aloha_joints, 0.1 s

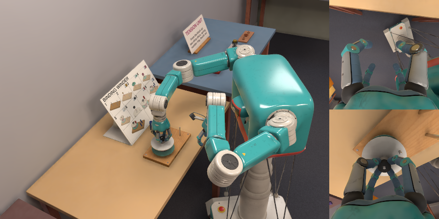R joints 85 16 -67 68 -98 93 93, 494 7 96, 0 0 -100, -90 44 0, 21, tips 0 -18 123, 19 0 122, 0 17 122, -16 0 123. L joints 83 58 -51 139 -76 98 27, 292 171 209, 8 -3 -100, 30 -95 6, 69, tips 0 41 123, 41 0 123, 0 -41 123, -41 0 123. Torso joints 444. Base. Camera 481 1189 1216, -1 -78 -62, -100 7 -7
[1.452, 1.017, -0.896, 2.421, -1.323, 1.712, 0.468, 0.55, 0.000, 0.041, 0.123, 0.041, 0.000, 0.123, 0.000, -0.041, 0.123, -0.041, 0.000, 0.123, 1.487, 0.278, -1.164, 1.192, -1.715, 1.625, 1.630, 0.17, 0.000, -0.018, 0.123, 0.019, 0.000, 0.122, 0.000, 0.017, 0.122, -0.016, 0.000, 0.123, 0.444, 0.000, 0.000, 0.000]

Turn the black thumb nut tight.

[1.454, 1.014, -0.898, 2.421, -1.324, 1.712, 0.471, 0.56, 0.000, 0.042, 0.123, 0.041, 0.000, 0.123, 0.000, -0.042, 0.123, -0.041, 0.000, 0.123, 1.467, 0.282, -1.137, 1.204, -1.740, 1.646, 2.115, 0.05, 0.000, -0.005, 0.117, 0.004, -0.001, 0.115, -0.001, 0.002, 0.114, 0.003, -0.001, 0.113, 0.445, 0.000, 0.000, 0.000]
